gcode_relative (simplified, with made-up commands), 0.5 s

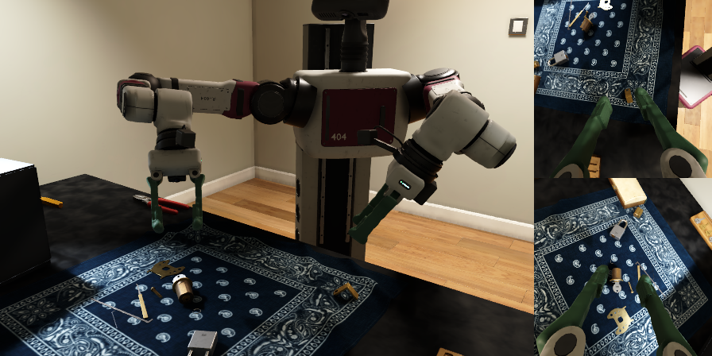R 451 -412 132, 61 2 -79, 4 -100 0, 46. L 515 -120 134, -22 -50 -84, -91 41 0, 38. Camera 1160 -351 427, -95 12 -30, 12 99 -1

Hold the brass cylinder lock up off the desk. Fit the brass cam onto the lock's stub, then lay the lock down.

T1 G91 G1 X0.2 Y-0.4 Z-46.2
T2 G91 G1 X0.1 Y-0.3 Z-47.0
